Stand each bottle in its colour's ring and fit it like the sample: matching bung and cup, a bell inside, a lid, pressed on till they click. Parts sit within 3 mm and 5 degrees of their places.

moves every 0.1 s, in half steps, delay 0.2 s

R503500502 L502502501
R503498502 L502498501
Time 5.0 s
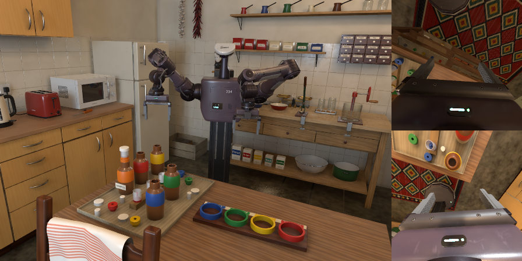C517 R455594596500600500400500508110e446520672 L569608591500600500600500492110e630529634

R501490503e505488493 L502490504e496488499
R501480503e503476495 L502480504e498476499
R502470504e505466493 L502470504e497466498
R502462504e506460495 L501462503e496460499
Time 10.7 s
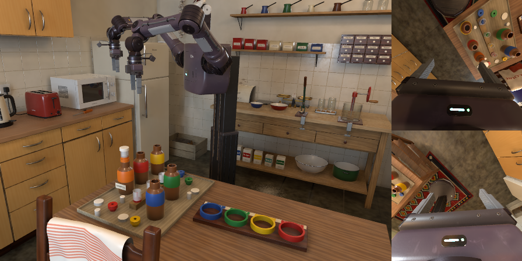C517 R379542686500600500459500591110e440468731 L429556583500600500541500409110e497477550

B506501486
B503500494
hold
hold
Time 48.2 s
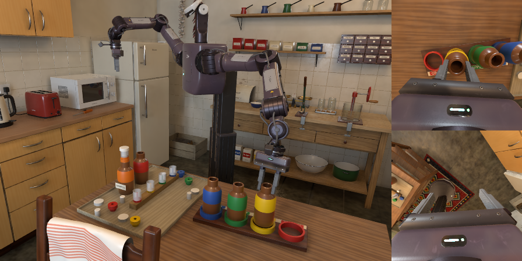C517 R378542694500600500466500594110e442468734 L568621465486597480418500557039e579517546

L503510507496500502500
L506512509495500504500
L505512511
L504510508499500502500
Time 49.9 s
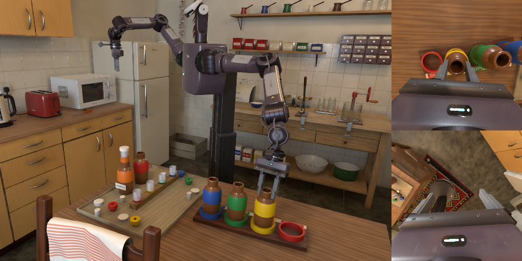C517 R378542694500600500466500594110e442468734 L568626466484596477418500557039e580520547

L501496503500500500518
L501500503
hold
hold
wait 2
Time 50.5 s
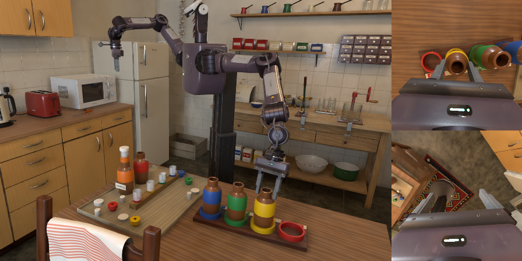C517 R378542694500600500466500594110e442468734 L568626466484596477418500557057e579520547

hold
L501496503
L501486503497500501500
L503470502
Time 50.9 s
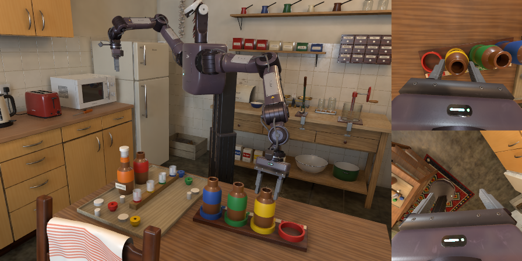C517 R378542694500600500466500594110e442468734 L568625466484596477418500557057e579519547

L503454502
L501454503
L501464503500500500507
L496476502
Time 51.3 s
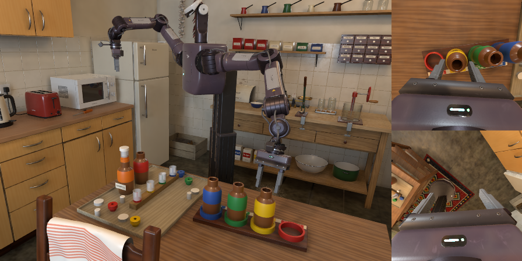C517 R378542694500600500466500594110e442468734 L568618466484596476418500557057e581516549

L493488507
L480496518500502500500
L462500530500504500500e511498515
L441502542500512500500e515498520
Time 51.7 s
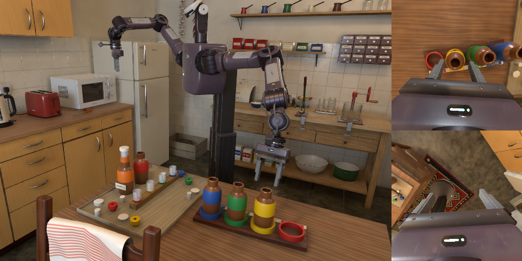C517 R378542694500600500466500594110e442468734 L566613467484596476418500558064e583512551

L425502552499520502500
L418504558499528502500
L421504557500532500500
L422504556502534501500e497492498
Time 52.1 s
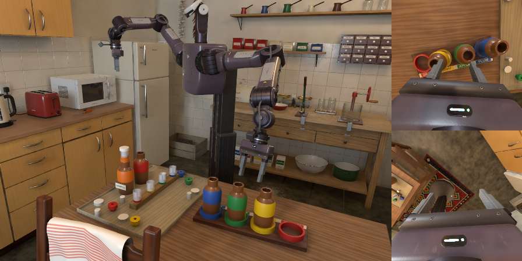C517 R378542694500600500466500594110e442468734 L552614476481596478425500567064e585512555

L423504554502536501500e495496494
L423504554500536500500e495494494
L424504557500536500500e492498490
L422504556500534500500
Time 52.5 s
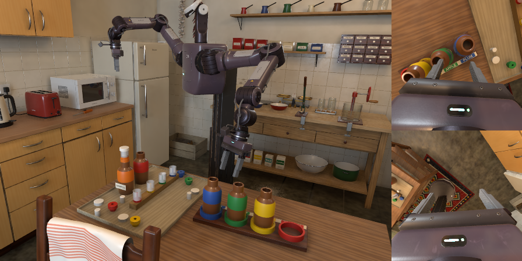C517 R378542694500600500466500594110e442468734 L532614490475596485449500586064e584510554

L422504556502534501500
L425504555502536501500
L425504555500536500500e484506477
L425504555499534502500
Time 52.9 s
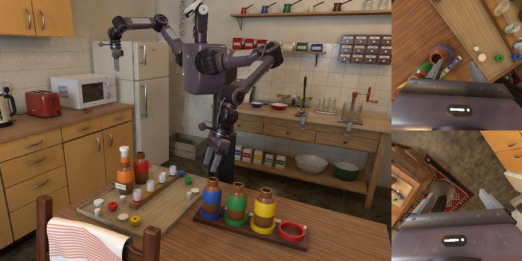C517 R378542694500600500466500594110e442468734 L515615501472596493474500597064e581509550

L425502555499534502500
L427502556500536500500
L425504555500536500500
L425504555500534500500e460522463
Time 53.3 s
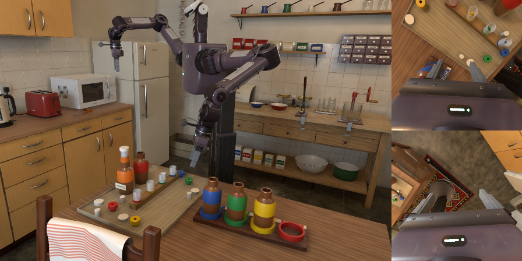C517 R378542694500600500466500594110e442468734 L498616513471596500501500600064e575511543

L425504555500534500500
L425504555500534500500
L427504556502534501500
L428502555500536500500
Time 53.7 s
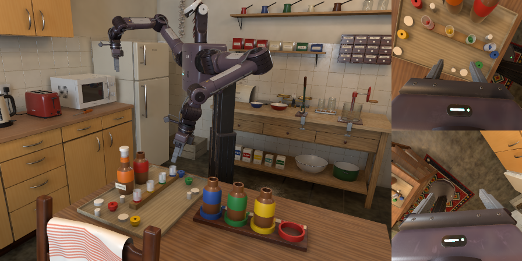C517 R378542694500600500466500594110e442468734 L480617525472596508528500596064e564516534

L428504555500536500500
L425504555500534500500
L425504555500534500500
L425504555500530500500
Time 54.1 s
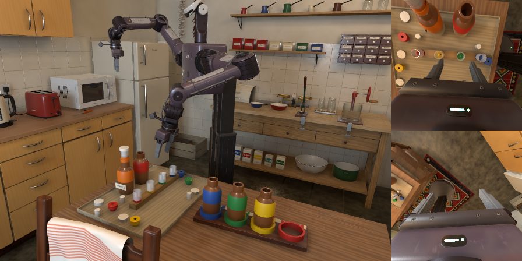C517 R378542694500600500466500594110e442468734 L463617537476596516553500585064e548521526

L427502552499522502500
L439502545499514502500
L452502537500508500500
L466502525500504500500
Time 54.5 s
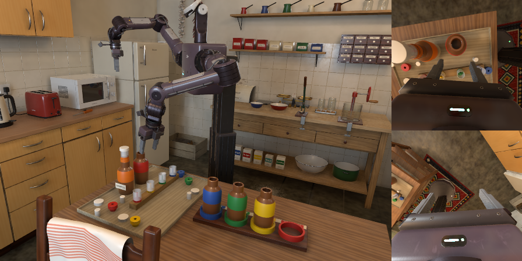C517 R377542694500600500466500594110e442468734 L449618547478596519567500574064e535526523

L480500515
L493500507
L498502503
L501502503
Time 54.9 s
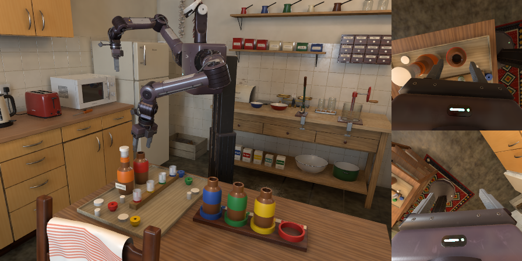C517 R378542694500600500466500594110e442468734 L441618552479596520569500572064e525529522

hold
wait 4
L503502499
hold
hold
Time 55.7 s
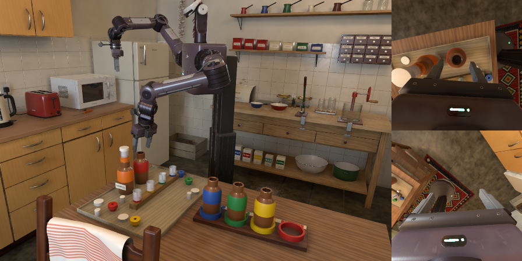C517 R378542694500600500466500594110e442468734 L441618552479596520569500573064e525529522

hold
L499506504
L495512507e486498500
L493520510
L492528509
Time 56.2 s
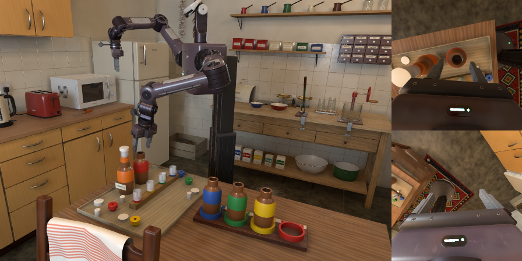C517 R378542694500600500466500594110e442468734 L441619552479596520569500573064e524529522

L497534505
L501534503
L502526501
L502518501500500500468
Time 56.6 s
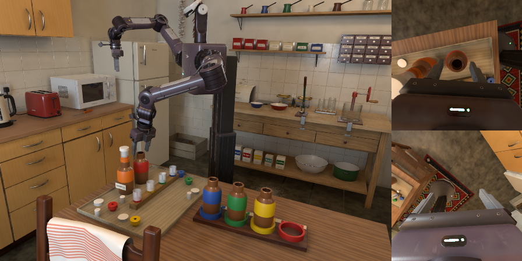C517 R378542694500600500466500594110e442468734 L439625554479596520569500573064e521531523

L502512501
L502508501
hold
hold
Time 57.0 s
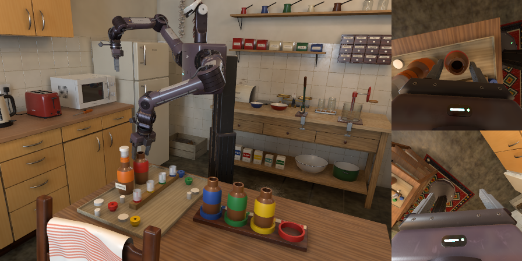C517 R378542694500600500466500594110e442468734 L439629554479596520569499572064e520532523

hold
hold
hold
hold
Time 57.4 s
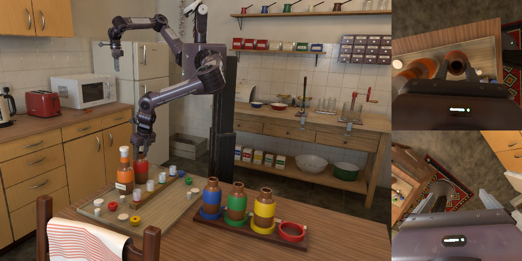C517 R378542694500600500466500594110e442468734 L440629554479596520569500572040e520532523

L502490501500500500490
L503478499
L508456503501500503500
L523440509
L549430514500494500500
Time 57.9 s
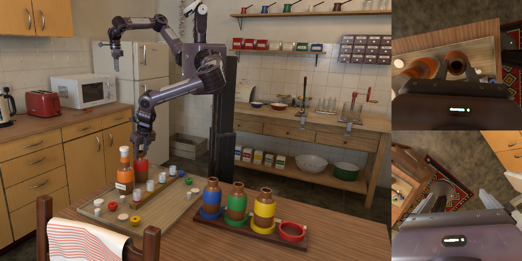C517 R377542694500600500466500594110e442468734 L440625553479596520569500573040e522530523

L572432516500486500500
L584444512500476500500
L590454504500466500500
L592466486500456500500
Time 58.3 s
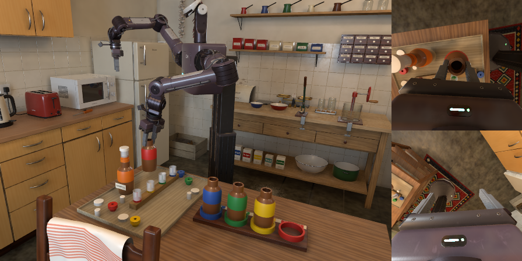C517 R378542694500600500466500594110e442468734 L454610556477596517560500580040e539524524

L594478470500450500500e610470545
L593488460501448498500e609472556
L591496453500450500500e598474566
L591500449498452499500e585472571
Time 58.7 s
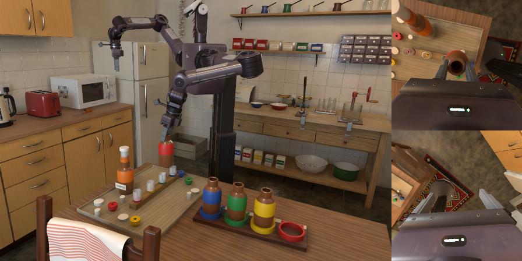C517 R378542694500600500466500594110e442468734 L475605550472596508527500596040e564517534

L591500449499452497500e575476574
L591498449501450498500
L591498449500450500500
L594500449498452499500
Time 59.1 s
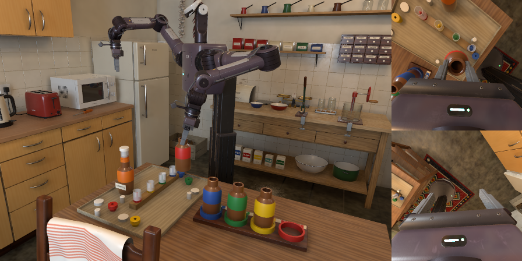C517 R378542694500600500466500594110e442468734 L492605540472596499494500600040e579512547

L593500450499452497500e539486571
L591498449501450498500e532492566
L590498451500452500500e522492556
L589498452498454499500e512480545
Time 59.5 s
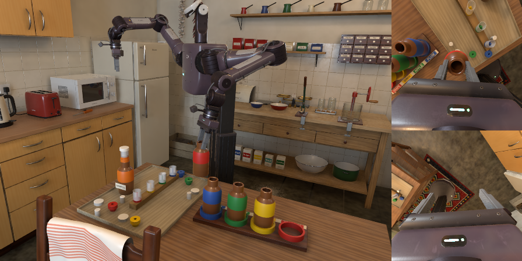C517 R378542694500600500466500594110e442468734 L513605528475596489457500590040e590507564

L586498457499456497500e489434519
L587498456501454498500e461394493
L590498451500452500500e453398487
L593498450498452499500e464436489
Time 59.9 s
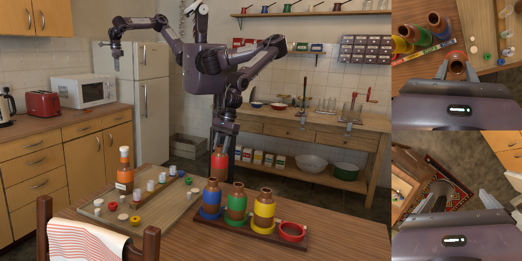C517 R378542694500600500466500594110e442468734 L535605516482596481425499566040e589494573

L596498452499452497500e477468491
L598498454501450498500e475472483
L595498454501450498500e471474475
L593500450499450497500e484494477
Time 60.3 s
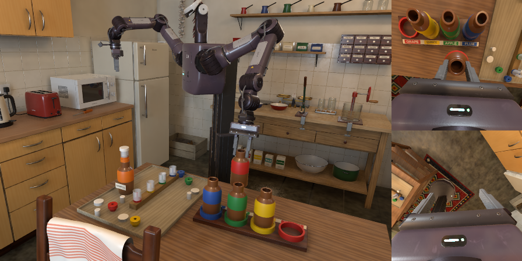C517 R378542694500600500466500594110e442468734 L556606504491597476406499533040e583484569

L588502444498450499500
L579510438500450500500
L572518431500454500500
L560522432498464499500
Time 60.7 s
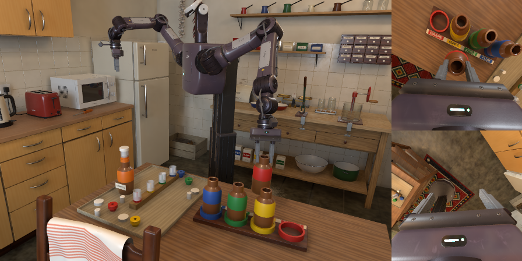C517 R378542694500600500466500594110e442468734 L574607493500597475400500499040e581485565

L546524434498474499500
L532522444501484498500
L519516455
L513510470498498499500
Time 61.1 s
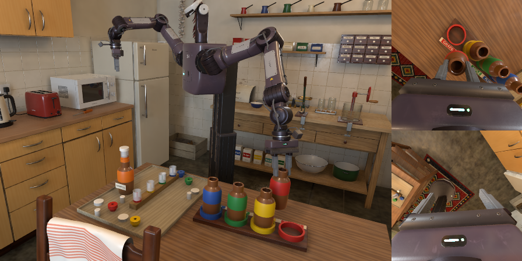C517 R378542694500600500466500594110e442468734 L586613478506597476403500474040e580495554

L510506482
L506500495
L502498501
hold
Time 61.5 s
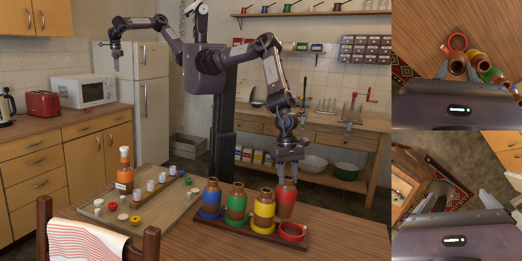C517 R378542694500600500466500594110e442468734 L588616471507597476404500472040e576501547

hold
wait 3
L501496506
hold
hold
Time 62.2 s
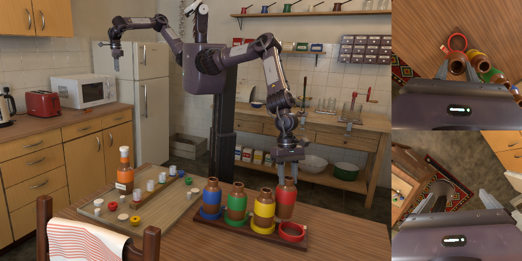C517 R378542694500600500466500594110e442468734 L588616471507597476404500472040e576501547

hold
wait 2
L503498495
L505500486
L508506471
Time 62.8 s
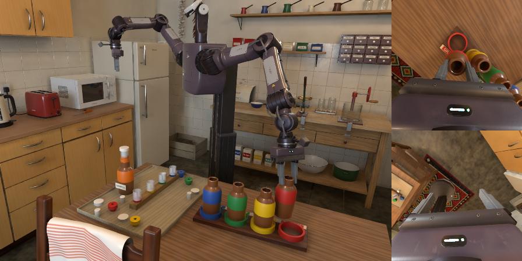C517 R378542694500600500466500594110e442468734 L588616471507597476404500472040e576501547

L511510459
L512510455
L514508456
L511504466
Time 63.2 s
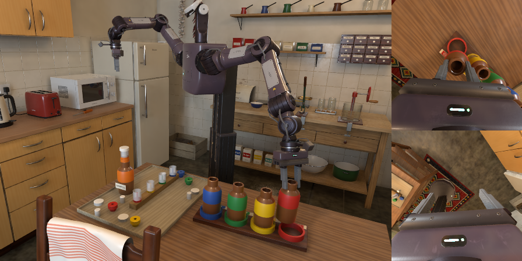C517 R378542694500600500466500594110e442468734 L590617464507597476404500472040e573506542

L506502480
L506502492
L504504498
L501506498
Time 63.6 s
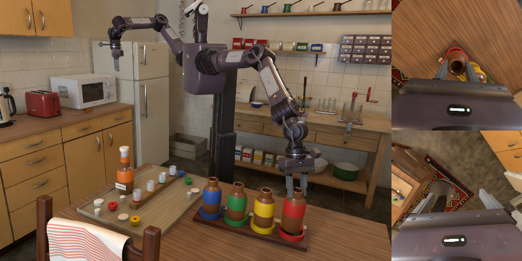C517 R378542694500600500466500594110e442468734 L592620456507597476404500472040e568512537

L501506498
L503506502497500501500
L502510508496500499500
L500512510496500499500
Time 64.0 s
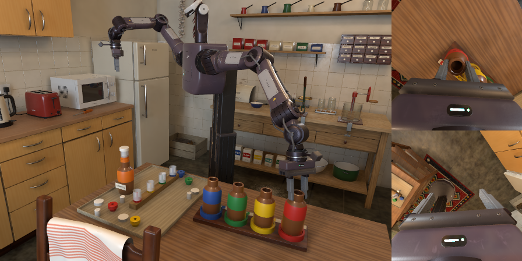C517 R378542694500600500466500594110e442468734 L592621455507597476404500472040e566514536

L500512510496498499500e510504507
L500510507
L499508504498500499500
hold
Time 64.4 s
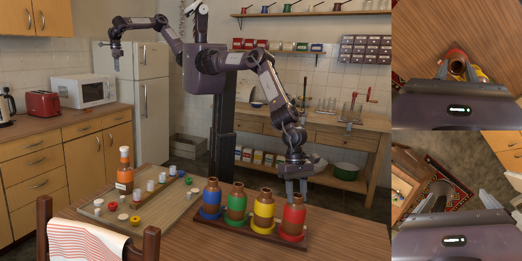C517 R378542694500600500466500594110e442468734 L592625456508596473404500472040e568515537

hold
L501500503
hold
L501498503
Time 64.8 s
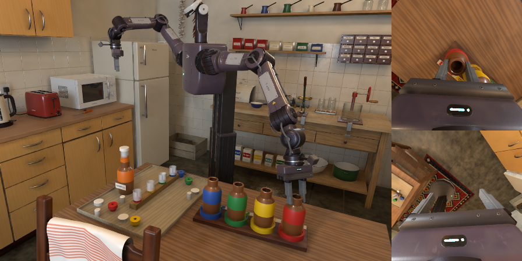C517 R378542694500600500466500594110e442468734 L592626456509596472404500472040e568516537

hold
hold
hold
L501496503
hold
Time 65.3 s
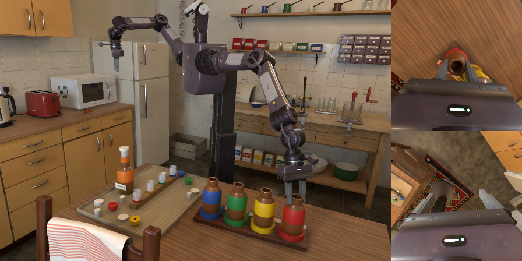C517 R378542694500600500466500594110e442468734 L592626456509596472404500472040e568516537

hold
hold
L502496504500500500517
L502500504
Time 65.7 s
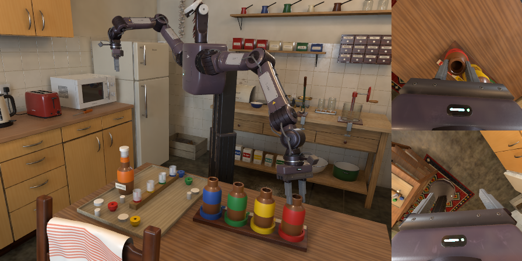C517 R378542694500600500466500594110e442468734 L592626456508596472404500472040e568516537

hold
hold
hold
hold
hold
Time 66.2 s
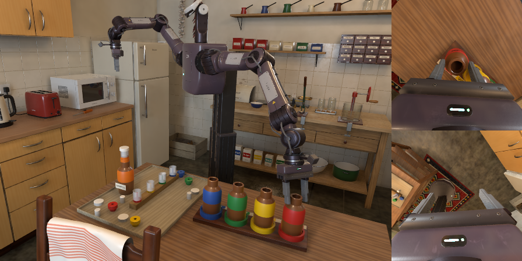C517 R378542694500600500466500594110e442468734 L592625457508596472404500472057e568516537

L502496501
L501486503
L498470503
L492452504
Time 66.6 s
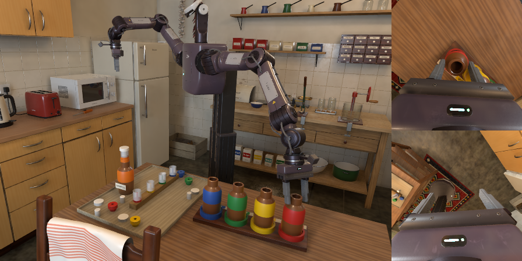C517 R378542694500600500466500594110e442468734 L592625456508596473404500472057e568515537

L474454509499502502500
L448468515499504502500
L424486518500506500500
L407498521500512500500
